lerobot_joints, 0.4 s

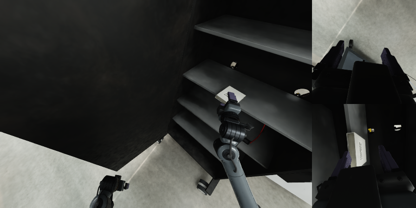R joints 18 23 -19 117 35 -55 -87, 638 -313 1302, 95 -25 -17, 16 -4 99, 70. L joints -38 0 0 117 -1 -79 0, 204 248 847, 0 0 -100, 0 -100 0, 94. Torso joints 599. Base. Head 8 52. Camera 234 10 1726, 61 9 -79, 14 -99 0
{"right_j1.pos": 17.8, "right_j2.pos": 23.4, "right_j3.pos": -19.4, "right_j4.pos": 117.1, "right_j5.pos": 35.4, "right_j6.pos": -54.9, "right_j7.pos": -86.7, "right_grip.pos": 75, "left_j1.pos": -38.0, "left_j2.pos": -0.1, "left_j3.pos": 0.5, "left_j4.pos": 116.9, "left_j5.pos": -1.0, "left_j6.pos": -78.9, "left_j7.pos": 0.5, "left_grip.pos": 100, "t1.pos": 599.3, "forward.pos": 0.0, "left.pos": 0.0, "turn_left.pos": 0.0, "pan.pos": 7.9, "tilt.pos": 52.0}

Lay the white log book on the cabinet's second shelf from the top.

{"right_j1.pos": 20.4, "right_j2.pos": 22.5, "right_j3.pos": -12.8, "right_j4.pos": 110.1, "right_j5.pos": 21.9, "right_j6.pos": -52.8, "right_j7.pos": -78.9, "right_grip.pos": 75, "left_j1.pos": -38.0, "left_j2.pos": -0.2, "left_j3.pos": 0.5, "left_j4.pos": 116.9, "left_j5.pos": -1.0, "left_j6.pos": -78.9, "left_j7.pos": 0.4, "left_grip.pos": 100, "t1.pos": 599.4, "forward.pos": 0.1, "left.pos": -0.1, "turn_left.pos": 0.0, "pan.pos": 7.9, "tilt.pos": 52.0}
